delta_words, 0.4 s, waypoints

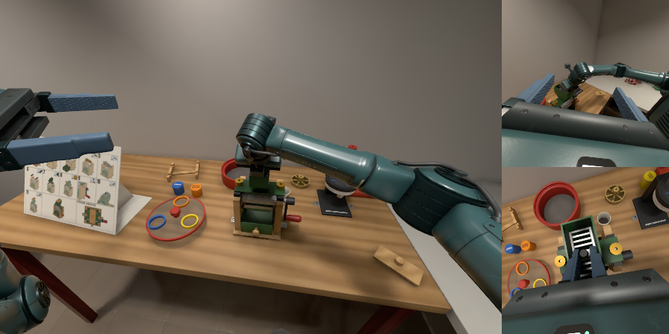R 29 322 464, 9 82 57, 99 0 -16, 18. L -190 85 239, 90 7 44, 43 12 -90, 110. Base. Camera 1438, 0 55 83, 100 0 0

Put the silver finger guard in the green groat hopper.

R left 2 up 29 tipaway 0 open 1 L left 1 away 1 B500500500
